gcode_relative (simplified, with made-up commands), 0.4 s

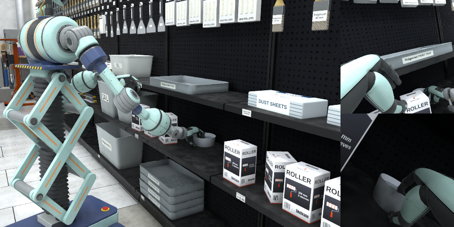R 598 -487 485, 57 -8 -82, 80 -14 58, 27, tips 16 27 124, 21 69 125, 4 69 125, -12 69 122. L 450 -152 757, 15 -65 -75, -73 44 -53, 34, tips 15 -22 124, 21 -71 126, 4 -71 125, -12 -72 121. Camera -800 -1493 1008, 74 64 -21, 65 -76 0

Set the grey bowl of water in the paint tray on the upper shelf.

T1 G91 G1 X0.0 Y0.0 Z0.0 A0.0 B0.0 C0.0 S15.1
T1 M100 (thumb) -0.9 6.0 -0.3
T1 M100 (index) 0.0 -5.0 0.3
T1 M100 (middle) 0.0 -5.6 0.1
T1 M100 (ring) 0.0 -5.7 0.0
